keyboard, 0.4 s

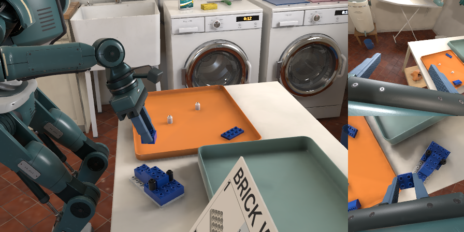R -79 409 712, 34 94 -4, -12 0 -99, 31. L -98 132 1437, 83 50 -26, -32 4 -95, 110. Base. Camera 510, -2 46 89, 100 5 0

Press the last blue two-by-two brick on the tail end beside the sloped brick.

R> a6 s12 e16 x31
